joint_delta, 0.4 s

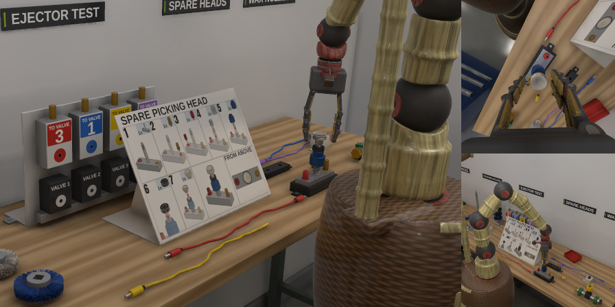R joints 19 -5 37 112 1 35 21, 428 -129 156, 1 1 -100, 65 76 1, 61. Torso joints 275. Base. Camera -799 1128 692, 75 -58 -33, -59 -80 6

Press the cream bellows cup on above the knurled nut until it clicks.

R496489486501491527516499
